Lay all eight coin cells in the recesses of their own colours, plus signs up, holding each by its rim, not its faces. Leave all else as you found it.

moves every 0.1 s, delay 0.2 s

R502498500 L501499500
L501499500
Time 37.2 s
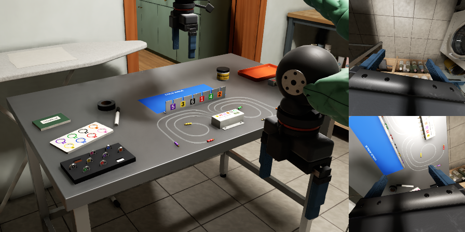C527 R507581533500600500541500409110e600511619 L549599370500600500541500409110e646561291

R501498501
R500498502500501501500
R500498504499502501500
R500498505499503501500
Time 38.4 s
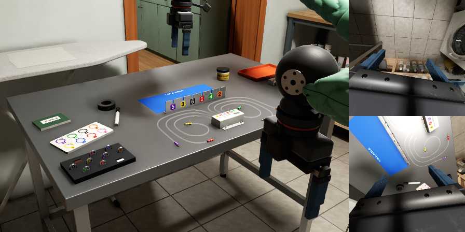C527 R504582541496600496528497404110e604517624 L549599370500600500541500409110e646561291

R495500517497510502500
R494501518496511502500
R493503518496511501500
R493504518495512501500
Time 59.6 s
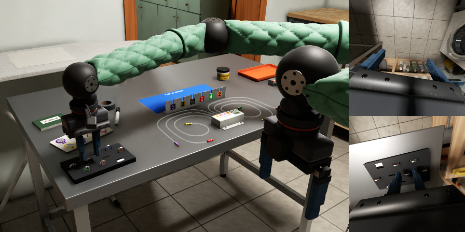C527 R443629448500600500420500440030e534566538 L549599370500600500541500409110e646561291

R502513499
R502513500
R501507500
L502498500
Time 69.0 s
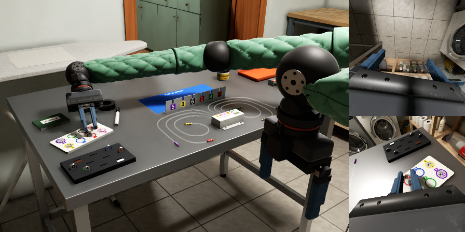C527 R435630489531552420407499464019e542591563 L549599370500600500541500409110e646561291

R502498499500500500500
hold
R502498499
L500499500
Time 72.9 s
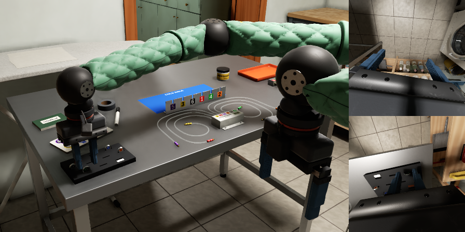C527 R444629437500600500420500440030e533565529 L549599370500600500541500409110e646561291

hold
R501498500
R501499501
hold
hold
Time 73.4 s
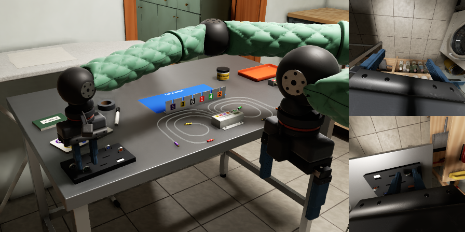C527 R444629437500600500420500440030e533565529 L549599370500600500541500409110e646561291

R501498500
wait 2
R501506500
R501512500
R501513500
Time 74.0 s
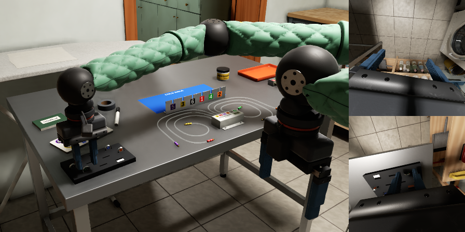C527 R443629438500600500420500440030e533565529 L549599370500600500541500409110e646561291

R501506500
hold
hold
R502498500500500500486
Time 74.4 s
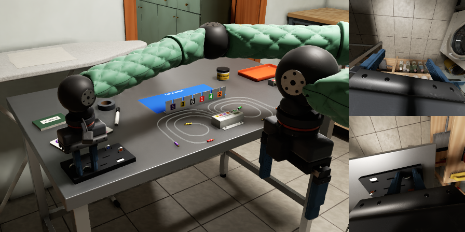C527 R443634438500600500420500440030e533568528 L548599370500600500541500409110e646561291

hold
hold
hold
R501497500
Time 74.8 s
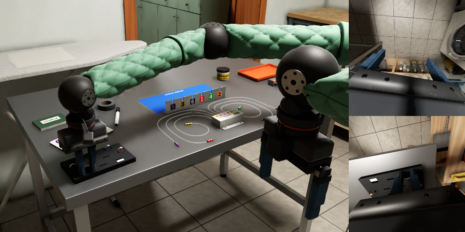C527 R443634438500600500420500440019e533568529 L549599370500600500541500409110e646561291

R501493501
R501487501499500500500
R498480506494503498500
R495476513487507495500
R490477525483510494500e502509518
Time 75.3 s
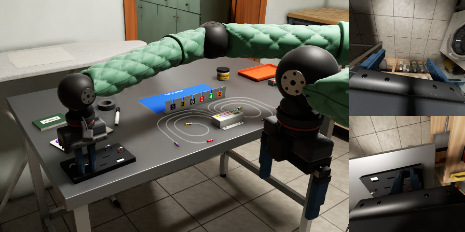C527 R443632438500600499420500440019e533567529 L549599370500600500541500409110e646561291

R486482533482510494500e502511520
R482485538482509494500e503512519
R482490538482509493500
R482493538482509493500
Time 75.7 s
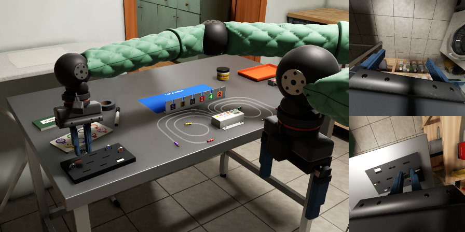C527 R440624445505598482414495449019e535568540 L549599370500600500541500409110e646561291

R483495539482510494500
R483498539483510494500
R483500539483509494500e502519502
R483504537483509494500e501519497
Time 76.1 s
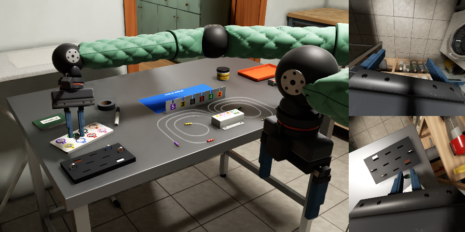C527 R431621462511588453407492464019e537574551 L548599370500600500541500409110e646561291

R483507538483510494500
R485513534482510494500
R488517528482509494500
R493517518483509494500
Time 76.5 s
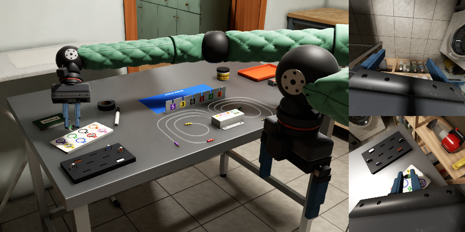C527 R423623479510573432402494479019e539581557 L549599370500600500541500409110e646561291

R497515510484509494500
R500508504490506497500
R502502501496502499500
hold
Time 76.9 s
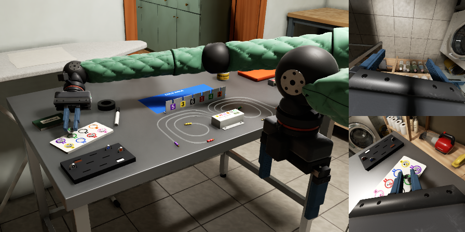C527 R419630487506553415400499493019e541592559 L548599370500600500541500409110e646561291

hold
R502501499
R502504499
R503504499
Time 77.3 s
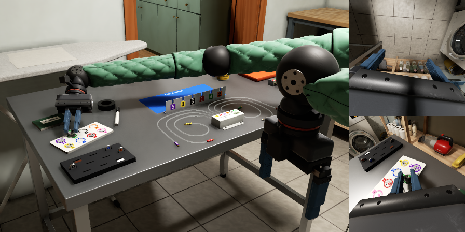C527 R419631488505550413400500495019e542594560 L549599370500600500541500409110e646561291

R503501499500500500511
hold
hold
hold
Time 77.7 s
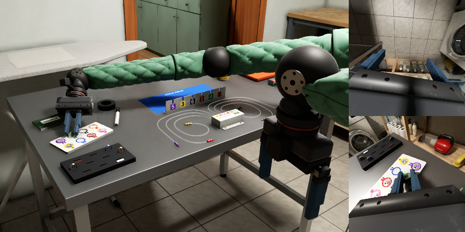C527 R419634488505550413400500495019e542595559 L548599370500600500541500409110e646561291

R502497500501499501500
R504491498506496503500
R507485496512491506500
R512480493515488508500e491475482
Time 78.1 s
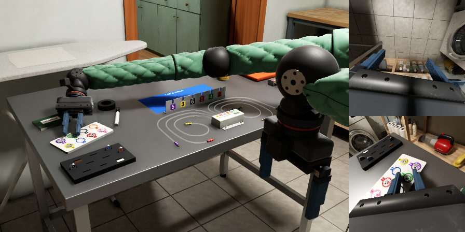C527 R419634488505550414400500494030e542595559 L549599370500600500541500409110e646561291

R517480490516488508500
R520482489516489508500
R522486487516488508500
R522490487515488508500
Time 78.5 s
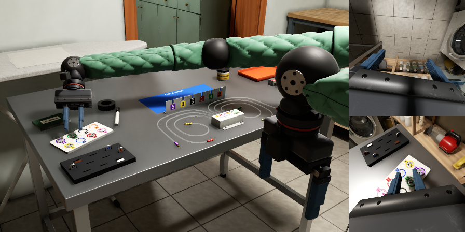C527 R423628485511566426402493480030e541586560 L549599370500600500541500409110e646561291

R523491485515488507500
R524493486515488507500
R524495485515488507500
R524496486515488508500
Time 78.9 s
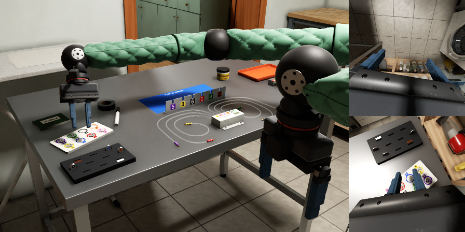C527 R432624480513582444408489462030e541579563 L549599370500600500541500409110e646561291

R525498485516488508500e495488488
R524500486516488508500e495488487 Le495502503
R523502485516488508500e494489485
R522507487515488507500
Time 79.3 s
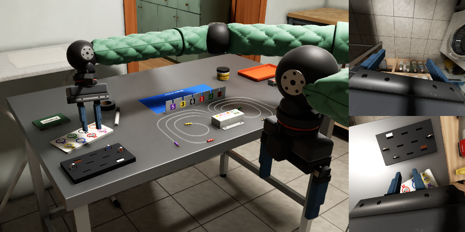C527 R441623474512593465418490444030e541573564 L549599370500600500541500409110e646561291

R518508489515488507500
R513510494514489507500
R508509497512487506500
R504505499507471504500
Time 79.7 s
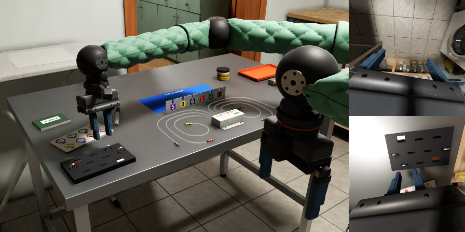C527 R449626469505599488429495429030e540569562 L548599370500600500541500409110e646561291

R502501499503453502500e496501487
R501499500500445500500
R501497500500443500500
R502499500500443500500e497506491
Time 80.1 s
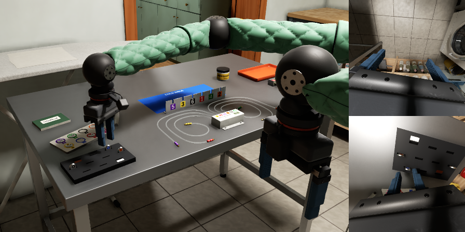C527 R451629468500600500463500407030e540568560 L548599370500600500541500409110e646561291

R501497499500442500500
R501498499500442500500e496503490
R501499500500441500500
R501498500500443501500e496503491
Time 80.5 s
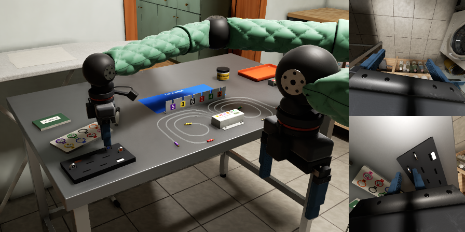C527 R451629468500600500543500410030e540568560 L549599370500600500541500409110e646560291

R501498500500443501500
R502497500500442500500e496503490
R502498500500442500500
R501498499500443500500e496504490
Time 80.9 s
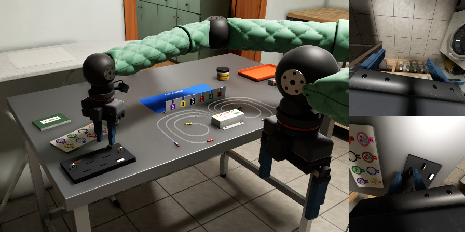C527 R451629468500600500596500471030e540568560 L549599370500600500541500409110e646560291

R501498499500446500500
R501497499500464500500
R502498500500486501500
hold
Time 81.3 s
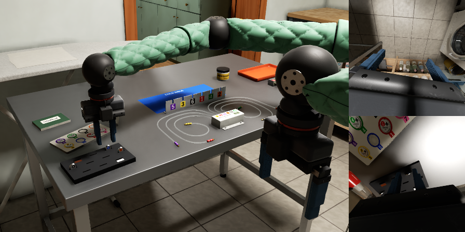C527 R451629468501600500587500550030e539569559 L549599370500600500541500409110e646561291

hold
hold
hold
R501498499
hold
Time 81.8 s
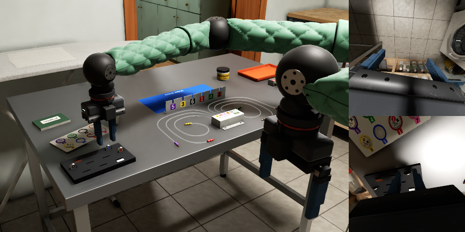C527 R451629468500600500580500560030e540569560 L549599370500600500541500409110e646561291

hold
R502498499
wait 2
R501505500
R502512500
R502512500e496507489
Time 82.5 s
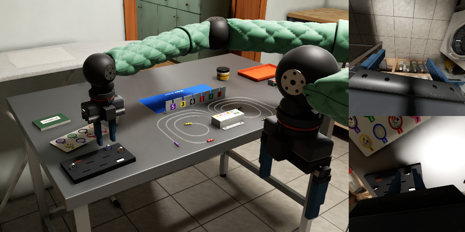C527 R451629468500600500580500560030e540569560 L549599370500600500541500409110e646561291

R501506499
R501500499
hold
hold
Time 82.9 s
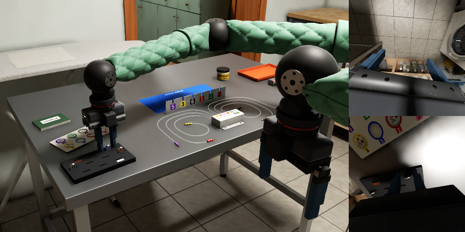C527 R451634468500600500580500560030e539570560 L548599370500600500541500409110e646561291

R501497500500500500486
hold
hold
hold
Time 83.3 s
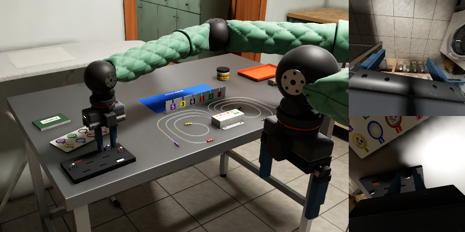C527 R451634468500600500580500560027e540570560 L549599370500600500541500409110e646561291

hold
R502493499
R501487500501500501500
R499481501507500505500
R496478504513500509500
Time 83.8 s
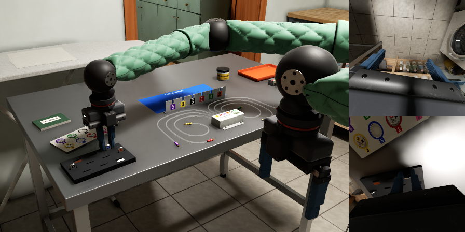C527 R451633468500600500580500560019e540570560 L548599370500600500541500409110e646561291

R489476507517500512500
R482477512517500513500e494482477
R477482516517500513500
R476488517517500513500
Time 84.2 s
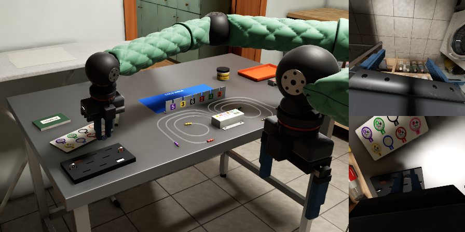C527 R447625470487598517580500560019e539565557 L549599370500600500541500409110e646561291

R475494518518500513500
R475498517518500514500
R475504517517500514500
R477510516517500513500
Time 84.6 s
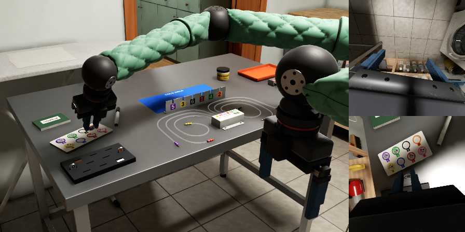C527 R437621477471587540580499560019e537559551 L549599370500600500541500409110e646561291

R482515512517500513500e493510470
R488518508517500513500e493512469
R494517505517499513500e494512471
R498513502516499512500
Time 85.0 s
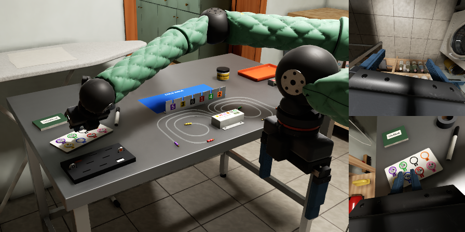C527 R428626483457568559580500559019e536559544 L549599370500600500541500409110e646561291

R501506500511500508500
hold
hold
hold
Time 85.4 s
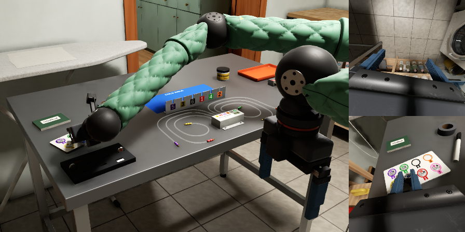C527 R426631484448550570580500560019e534562537 L548599370500600500541500409110e646561291

R501502500
R501506500
R502506500
R502502500500500500511
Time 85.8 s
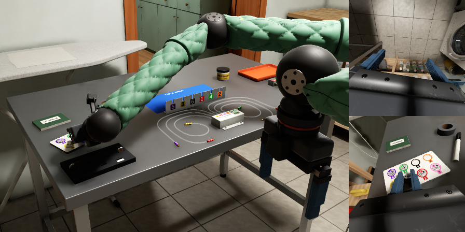C527 R427632484449550569580500560019e534562537 L549599370500600500541500409110e646561291

hold
R501498500
hold
hold
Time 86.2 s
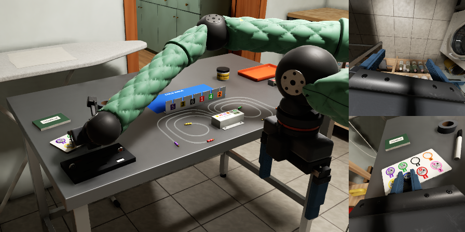C527 R427634484449550570580500560019e534563537 L549599370500600500541500409110e646561291

hold
R502496499499500500500
R505489498493500496500
R509481496487500491500
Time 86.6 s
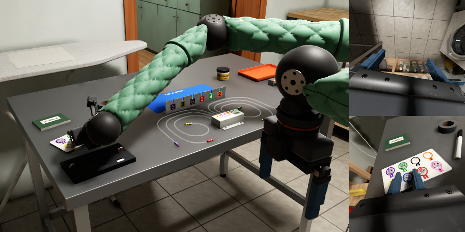C527 R427634484449550569580500560030e534563537 L549599370500600500541500409110e646561291

R517477493484500488500
R525479487483500487500
R529482484483500487500e502498510
R531487482483500487500e502500509
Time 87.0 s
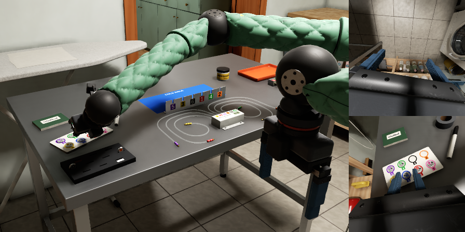C527 R431627481456568559580500560030e535560543 L549599370500600500541500409110e646561291

R532492482484500487500e503504510
R533495482483500487500e501507508
R534498482483500487500
R534501482483500487500
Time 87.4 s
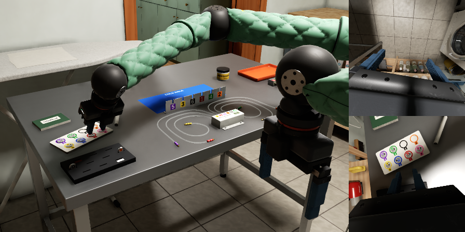C527 R444623474470586540580500560030e538558552 L549599370500600500541500409110e646561291

R532506483483500487500
R527509484483500487500
R519513490484500487500
R512513494485500488500
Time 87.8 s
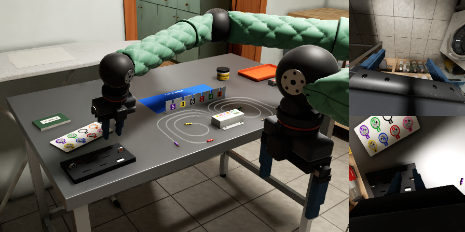C527 R456625467486597518580500560030e540562559 L549599370500600500541500409110e646561291

R506509497490501492500
hold
R502498498499500499500
hold
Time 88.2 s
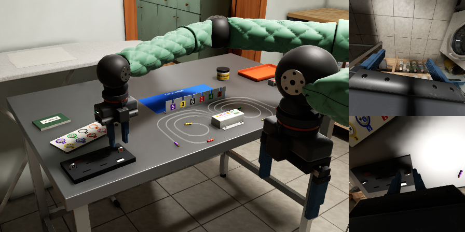C527 R460629465500600501580500560030e541569564 L548599370500600500541500409110e646561291

hold
hold
R501499500
R501499500
R501499501
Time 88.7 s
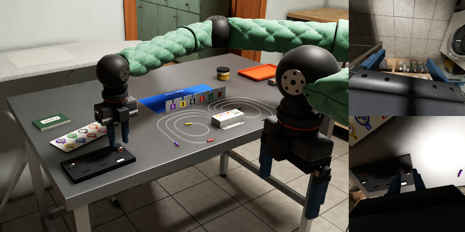C527 R460629465500600500580500560030e541569564 L549599370500600500541500409110e646561291

hold
hold
R502498499
hold
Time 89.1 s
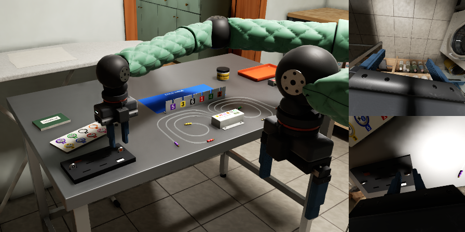C527 R460629465500600500580500560030e541569564 L549599370500600500541500409110e646561291

R502502499e496502492
R502509499e497504491
R502511499
R501508500
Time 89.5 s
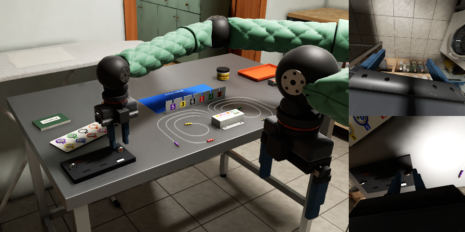C527 R461631465500600500580500560030e541569564 L549599370500600500541500409110e646561291

R501503500
hold
hold
R501498500500500501486
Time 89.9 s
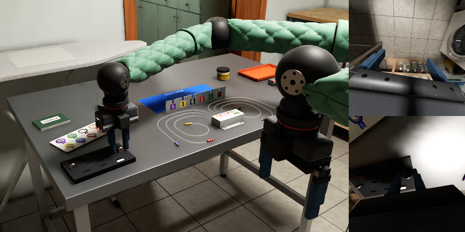C527 R461634465500600500580499560030e541570564 L548599370500600500541500409110e646561291

hold
R501498500500500500500
hold
R501497499
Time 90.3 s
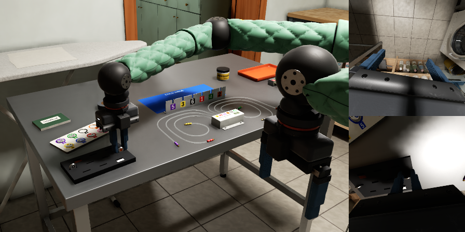C527 R461634465500600500580500560019e541570564 L549599370500600500541500409110e646561291

R502493499
R501487500501500501500
R497479506506500505500
R491474514513500510500
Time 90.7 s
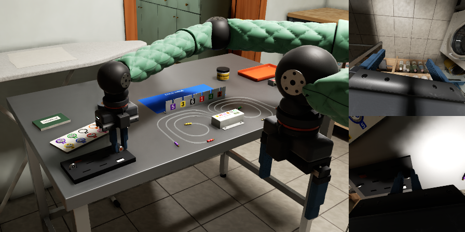C527 R461633465500600500580500560019e541570564 L548599370500600500541500409110e646561291

R484475524517500512500
R479479533518500513500e498485492
R475485539517500513500e499488495
R474490540517500513500e498489493
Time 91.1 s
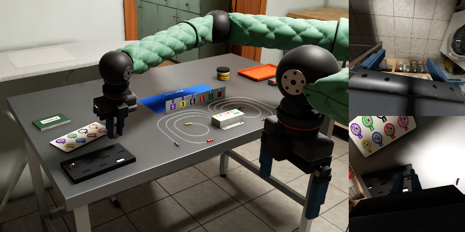C527 R455624472487598518580500560019e541564563 L549599370500600500541500409110e646561291

R474495539517500513500
R473497539518500513500
R474503540517500513500
R474507538517500513500
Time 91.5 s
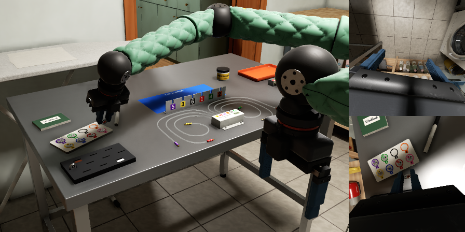C527 R444621488470587540580500560019e542559564 L549599370500600500541500409110e646561291

R477512535517500513500e495507488
R481516528518500513500e495508485
R489518518518500513500e492511479
R495517509516500512500
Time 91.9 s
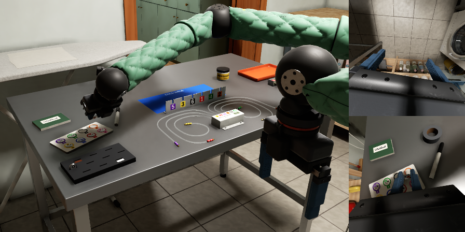C527 R434626504457569558580500559019e542559564 L549599370500600500541500409110e646561291

R499510503510499508500
hold
hold
R502498500
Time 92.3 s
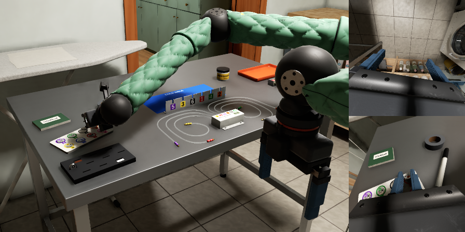C527 R431632507448550569580500560019e540562560 L548599370500600500541500409110e646561291

hold
hold
R501501500
R502504500
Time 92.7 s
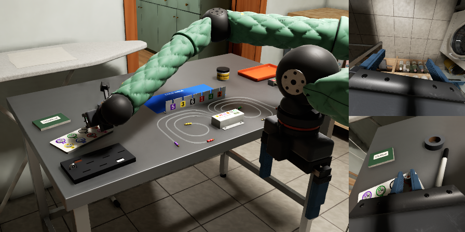C527 R431632507448550569580500560019e540562560 L549599370500600500541500409110e646561291

R502504499
R501502499501500500511
hold
hold
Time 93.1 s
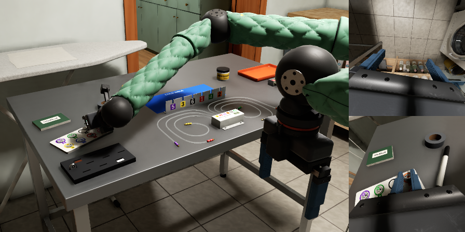C527 R431634507448550569580500560019e540563560 L549599370500600500541500409110e646561291

hold
R502496499498500500500
R502487490493500495500
R501478479487500491500
